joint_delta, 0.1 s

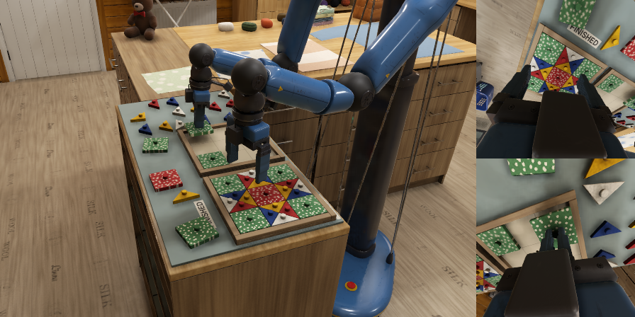R joints 10 9 104 -1 -109 17, 489 -287 953, 6 -2 -100, -45 -89 -1, 12. L joints -10 39 76 0 -114 10, 632 118 1052, 0 0 -100, 0 -100 0, 94. Torso joints 776. Base. Camera 1186 752 1610, -54 -65 -54, -77 63 2

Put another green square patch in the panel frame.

R500495477500528501488 B500500500
